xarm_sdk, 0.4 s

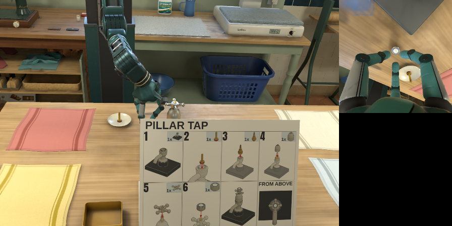R 441 109 49, -1 1 -100, 5 -100 -1, 26, tips 0 -22 151, 19 11 151, -17 10 151. Base. Camera 1394 -32 716, -81 19 -55, 19 98 7
arm.set_servo_cartesian([440.8, 109.0, 48.6, -179.5, 0.3, 2.7])
arm.set_gripper_position(149)
arm.move_thumb(0.0, -22.2, 150.8)
arm.move_index(19.0, 11.0, 151.3)
arm.move_middle(-16.9, 9.8, 150.6)
base.move(0.0, 0.0, 0.0)

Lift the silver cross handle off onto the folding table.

arm.set_servo_cartesian([446.5, 115.7, 141.2, -180.0, 0.2, 4.0])
arm.set_gripper_position(208)
arm.move_thumb(0.0, -26.4, 152.7)
arm.move_index(23.2, 13.1, 152.3)
arm.move_middle(-22.4, 12.8, 152.6)
